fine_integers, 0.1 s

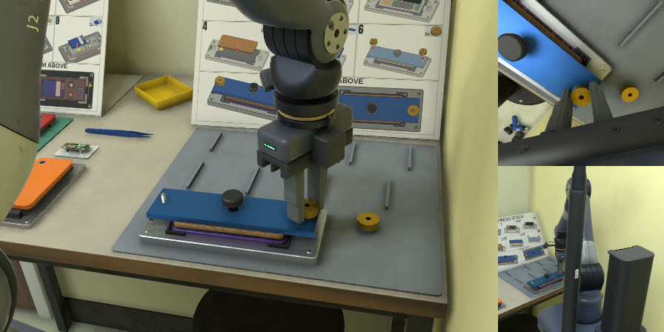R 460 -101 52, 0 0 -100, 94 -34 0, 25. Base. Camera -53 -324 458, 73 43 -53, 47 -88 -6
45982,-10137,5218,-25647,-18100,0,2517,0,0,0

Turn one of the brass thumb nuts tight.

46035,-10311,5363,-29290,-11515,-45,0,-22,-9,0
